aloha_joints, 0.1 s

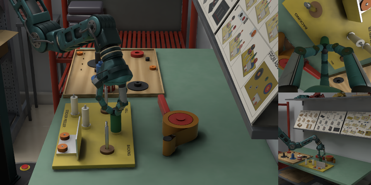R joints 20 33 83 -12 -78 -164, 574 -200 96, 1 0 -100, -79 61 -1, 10, tips 0 -13 151, 11 7 151, -12 7 151. Torso joints 673. Base. Camera 1012 -1202 688, -31 84 -44, 94 35 1
[0.342, 0.575, 1.457, -0.206, -1.358, -2.856, 0.07, 0.000, -0.013, 0.151, 0.011, 0.007, 0.151, -0.012, 0.007, 0.151, 0.673, 0.000, 0.000, 0.000]

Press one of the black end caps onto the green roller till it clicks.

[0.342, 0.577, 1.473, -0.206, -1.380, -2.860, 0.22, 0.000, 0.018, 0.130, -0.025, -0.015, 0.117, 0.024, -0.014, 0.118, 0.673, 0.000, 0.000, 0.000]
